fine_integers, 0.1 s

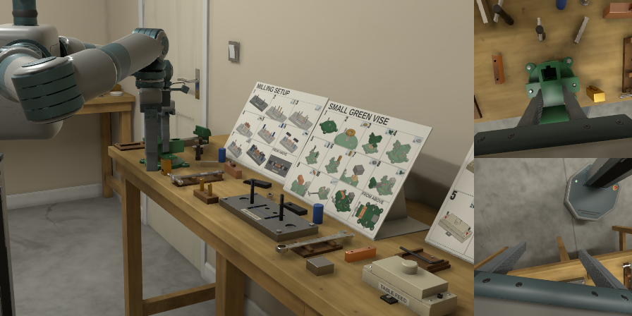R 374 -369 189, 0 0 -100, 0 100 0, 128. L 428 244 63, 2 -2 -100, 33 -94 2, 42. Base. Camera 342 -1667 535, 17 95 -26, 98 -17 2
37376,-36913,18921,6,-31400,12,12800,42820,24393,6342,30753,5266,191,4190,0,0,0

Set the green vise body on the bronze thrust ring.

37504,-36948,18878,7,-31390,7,12800,42915,24295,6893,30882,5279,12,3179,7,-5,-3
